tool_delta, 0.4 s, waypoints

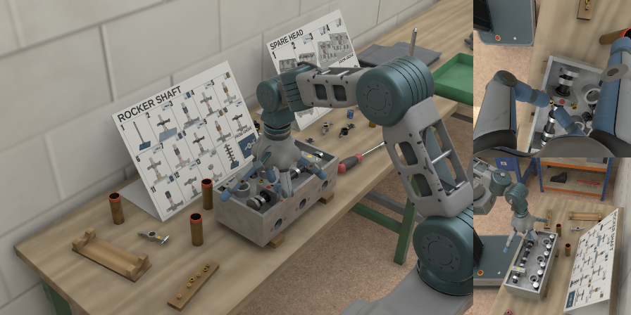R 78 770 971, -1 100 1, -32 -1 95, 17, tips 0 -18 128, 124 0 138, 0 18 127, -123 0 138. Base. Camera 908, -1 57 82, 100 1 0

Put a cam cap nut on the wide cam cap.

R577470483481500455502t500500500i500500500m500501500r501500500 B500500500
